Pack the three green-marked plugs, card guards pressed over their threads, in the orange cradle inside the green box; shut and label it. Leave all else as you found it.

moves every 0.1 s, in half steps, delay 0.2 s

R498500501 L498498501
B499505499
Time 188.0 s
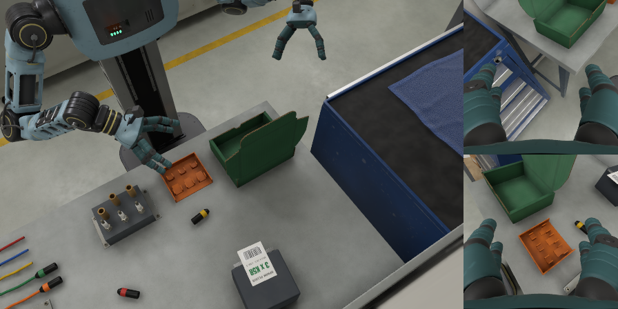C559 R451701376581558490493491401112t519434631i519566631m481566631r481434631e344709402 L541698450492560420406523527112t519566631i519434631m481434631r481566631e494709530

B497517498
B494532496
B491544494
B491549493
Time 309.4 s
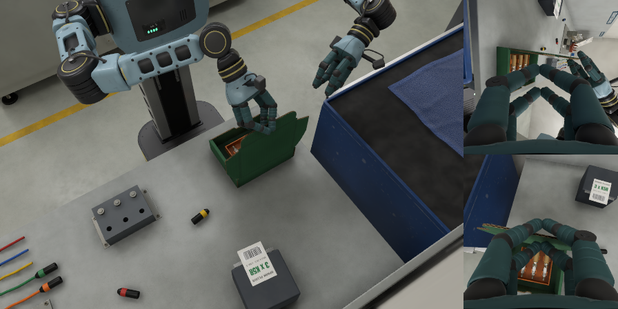C559 R511677372546574451427500432000t519496631i519509630m481506631r481494631e412654393 L549681404439547436468412466000t519505630i519492630m481493630r481507630e556673510

R492510508468500469500t499507497i500487495m500487494r500513494 Lr500496499
R491510510467500469500t499508497r500513494
R493510513467498469500r500514494
R492512516473498475500 Lm500504499
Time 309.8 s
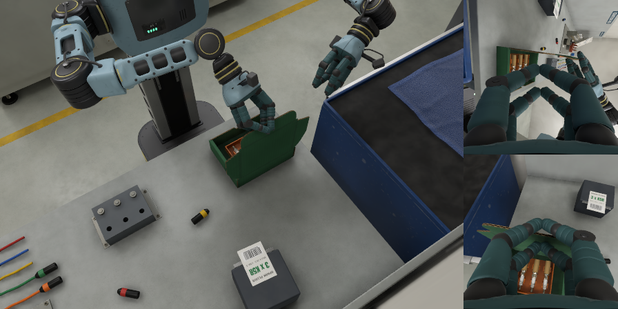C559 R511678372554560441426500432000t519496630i519507630m481505630r481494631e407656391 L549681405439547436468411466000t519505630i519492630m481493630r481507630e556673510

R489514518480498481500m500487494
R489518518488500489500i500488494
R487524517i500487494m500486494r500514493
R487530517
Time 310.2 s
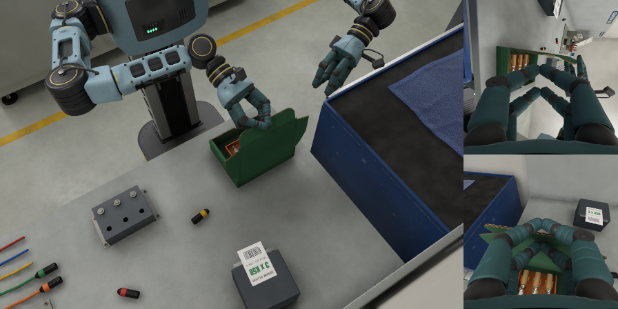C559 R510678375562540433427500432000t519496631i519508631m481505630r481494631e403660389 L549681405439547436468411466000t519505630i519492630m481493630r481506631e556673510

R488536516t499508496
R491540510
R494536507
R494528509
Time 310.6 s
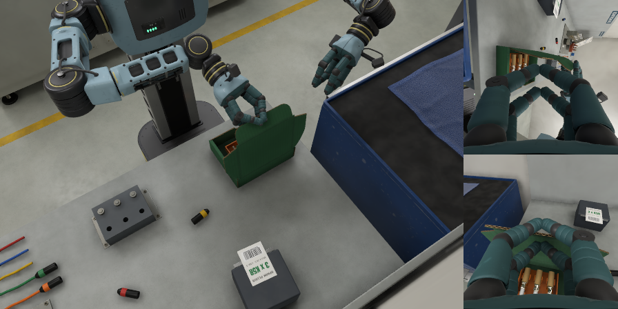C559 R508680378564536432427500432000t519496630i519507630m481505631r481494631e402661389 L549681405439546435468411466000t519505630i519492630m481493631r481506631e556673510

R491522510 Lr500497498
R492522508
R495522503
R496520499
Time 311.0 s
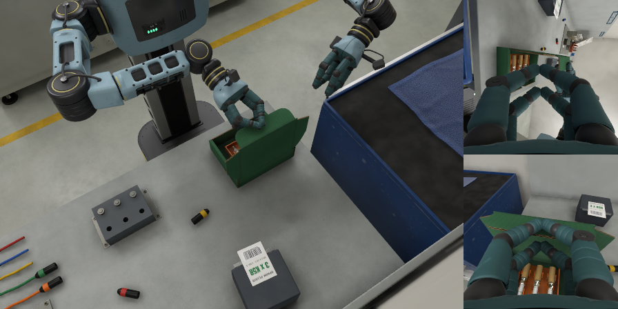C559 R507686380563537432427500432000t519497630i519508631m481505631r481494631e401664389 L549681404439547436468412466000t519505630i519492630m481493631r481506631e556673510

hold
R499502498
R499492498
R501482494
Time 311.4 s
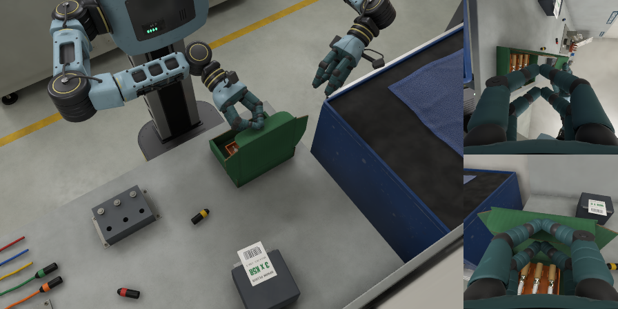C559 R507688380563536432427500432000t519496630i519507630m481505631r481494631e401665389 L549681405439547436468411466000t519505630i519492630m481494631r481507630e556673510

R500476494
R485468509
R467462523502500499500
R455466524513498497500t500506498i500491497m500490496r500511496
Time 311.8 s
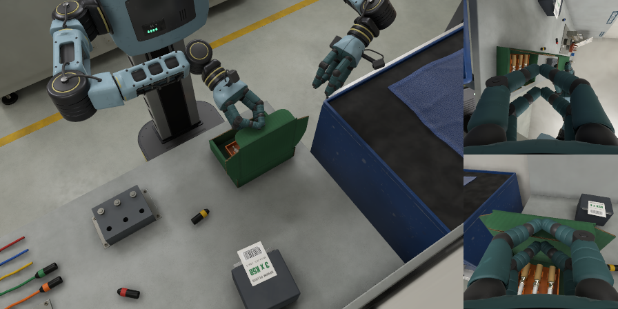C559 R507686380563537432427500432000t519496630i519507630m481505631r481494631e401664389 L549681405439547436468411466000t519505630i519492630m481494631r481507630e556673510

R448476510529494493500t500507497i500490496m500488495r500512495
R448490487546492489500i500488495m500487494r500513494
R448502468559490488500t500508496i500487494m500485493r500515493
R449510458565488485500
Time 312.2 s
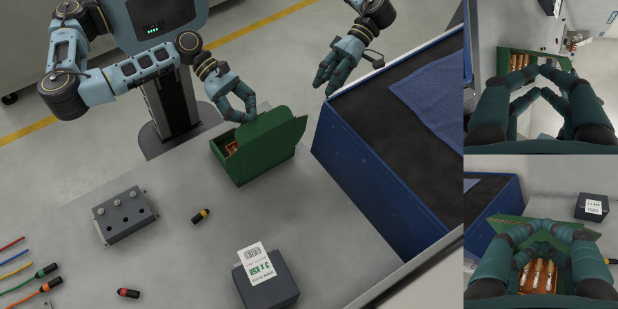C559 R502680383565540435428506431000t519496631i519508631m481506631r481494632e396662388 L549681405439546436468411466000t519505630i519492630m481494631r481507630e556673510

R447512456570488485500m500486493 L496500499
R448512454570488483500t500506497i500491496m500490495r500511495 L491508487
R448510454570488483500t500502499i500496498m500495497r500506497 L485518476
R448512454570488483500r500505497 L482526467500500498500
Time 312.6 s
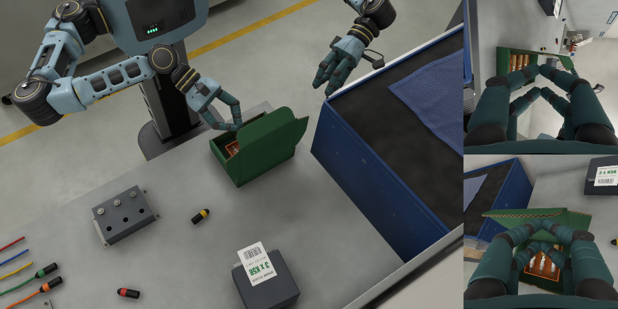C559 R493682377572555457433536435000t519496631i519508631m481505631r481494632e380665387 L549681404439547436468411466000t519505630i519492630m481494631r481507630e556673510

R448514454570488485500t500502499i500496498 L481530462
R452514453570488483500i500496498m500495498 L481530462
R461518449568488482500m500495498 L480530464
R485530438570490483500t500502499 L475528467
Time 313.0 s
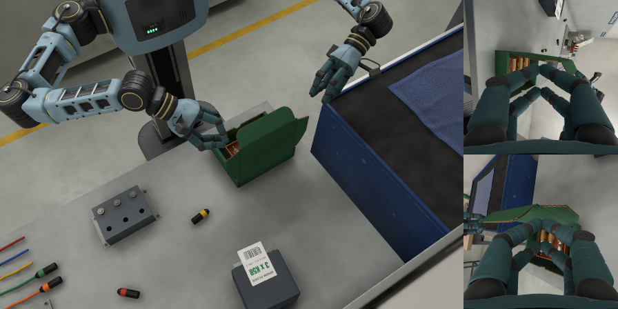C559 R485685370579560487442566452000t519496631i519508631m481506631r481494631e368670389 L547685399439547436468412466000t519505630i519492630m481494631r481507630e556674506

R509538432565490485500r500505498 L472524470
R517532451546492489500 L478518482
R512518476524496494500m500496498
hold
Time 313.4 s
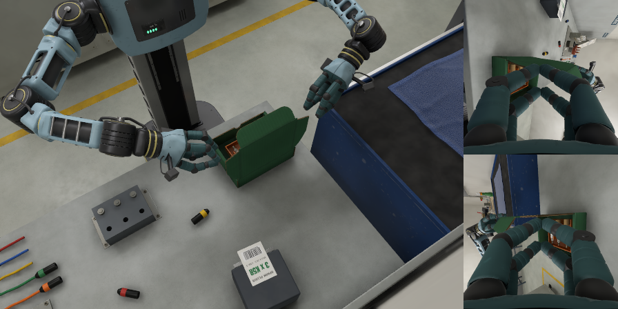C559 R481689360584551515452585480000t519495631i519508631m481506631r481494631e370677389 L543690393440547436467412466000t519505630i519492630m481494631r481507630e555676501

Rr500504498
hold
hold
R519512507500502500500i500497499 L487510486500498500500
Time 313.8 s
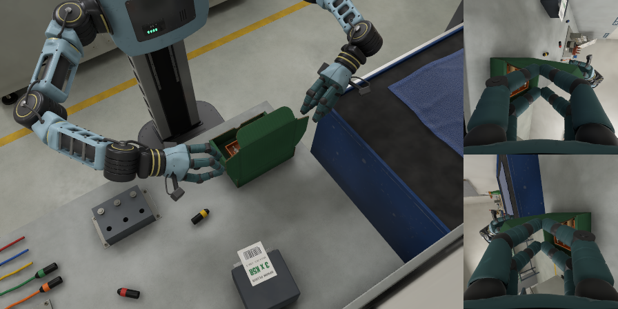C559 R483691357586547522455588488000t519495631i519508631m481506631r481494631e374679389 L542691392440547436467412466000t519505630i519492630m481494631r481507630e555677501

R537520516500504500500t500502499i500497498 L473518475500496500500
R550528521 L463526466
R549526518 L464526464
R542522515498504500500 L467524469500496500500
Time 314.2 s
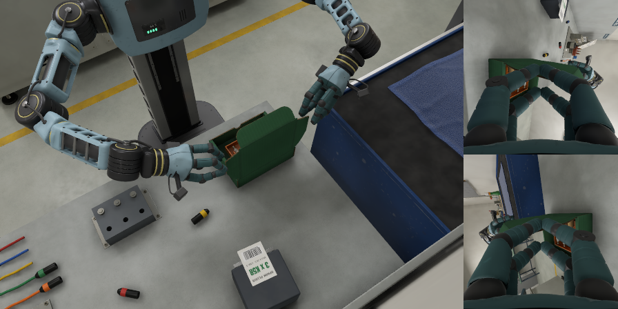C559 R485693357586547521454588489000t519495631i519509631m481506631r481493631e376680389 L540693390440547435468412465000t519505630i519492630m481494631r481507630e554677500

R532518512498510500500 L473518477500490500500
R520510511500518500500 L482510489500480500500
R506504510500528500500m500497498 L488504499500472500500
R498500510500532500500r500504498 L492500506500468500500m500503499
